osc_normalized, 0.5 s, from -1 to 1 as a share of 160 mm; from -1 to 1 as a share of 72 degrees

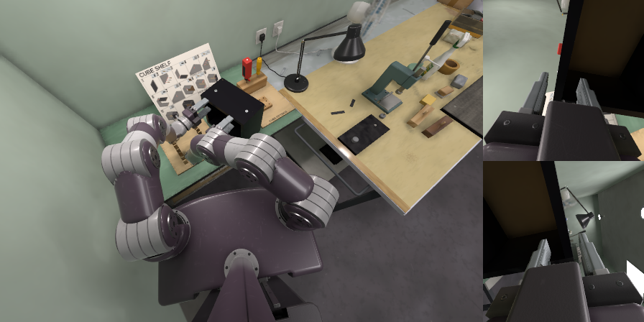R 506 -48 1011, 63 -78 2, -2 0 100, 48. L 630 50 1010, 63 -78 1, 1 -1 -100, 48. Base. Camera 2 -8 1688, 41 -8 -91, -18 -98 0

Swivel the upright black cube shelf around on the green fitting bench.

[-0.049, 0.062, 0.001, 0.000, 0.000, 0.000, -0.03, -0.049, 0.064, 0.002, 0.000, 0.000, 0.000, -0.03, 0.000, 0.000, 0.000]
